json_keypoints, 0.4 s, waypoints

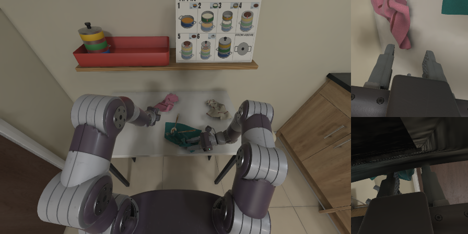R 400 -79 30, -1 92 -38, -100 0 1, 36. L 559 115 117, 75 -12 -65, -61 24 -75, 45. Base. Head 0 48. Camera 21 -1 690, 67 0 -74, 0 -100 0
{"right": {"points": [400.7, -189.9, 75.5, 427.9, -79.0, 29.2, 372.1, -79.1, 29.9]}, "left": {"points": [469.3, 129.1, 194.7, 539.4, 122.8, 92.2, 579.3, 107.3, 141.1]}, "base": [0.0, 0.0, 0.000], "head": [-0.001, 0.838]}

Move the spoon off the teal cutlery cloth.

{"right": {"points": [403.0, -210.0, 113.6, 432.0, -102.3, 60.7, 374.2, -101.8, 61.7]}, "left": {"points": [476.1, 120.1, 198.3, 540.2, 111.0, 92.4, 583.1, 101.3, 138.3]}}
